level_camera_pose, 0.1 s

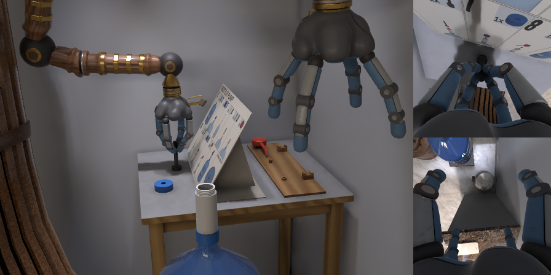R 203 220 733, 6 100 6, 78 -1 -62, 195, tips 0 -110 179, 109 0 179, 0 109 179, -109 0 179. L -126 520 1451, 0 100 0, 93 0 -37, 12, tips 0 15 179, 17 0 179, 0 -16 180, -15 0 180. Base. Camera 605, -1 32 95, 100 3 0
R551555433506600506578499438195t500500500i500500500m500500500r500500500 L469630613500600500593500463012t500500500i500500500m500500500r500500500 B500500500

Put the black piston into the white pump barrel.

L469630613500600500593500463000t500499499i499500499m500502499r502500499
